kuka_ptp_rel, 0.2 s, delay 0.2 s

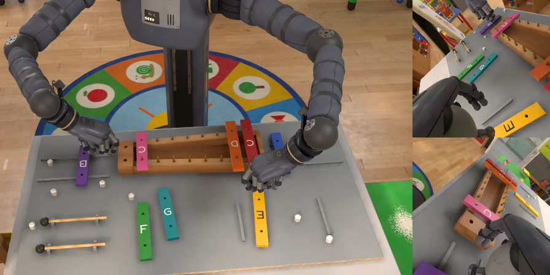R joints 68 25 -66 77 101 -83 -64, 529 -46 76, -1 0 -100, -36 93 1, 35, tips 14 22 124, 23 71 125, 7 72 125, -10 40 65, -22 40 58. L joints 93 59 -96 57 130 -80 -80, 579 423 140, 0 0 -100, -27 96 0, 35, tips 16 -22 124, 23 -72 126, 6 -72 125, -10 -40 66, -21 -39 60. Torso joints 634. Camera 1389 499 1104, -68 -19 -71, -28 96 1

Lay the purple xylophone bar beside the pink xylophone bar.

R: PTP_REL {A1 -0.30, A2 0.27, A3 0.09, A4 -1.36, A5 -0.21, A6 -0.27, A7 -1.61}
R: GRIP(34.7)
R: SET_little({little_x 0.7, little_y -1.0, little_z 1.5})
L: GRIP(34.4)
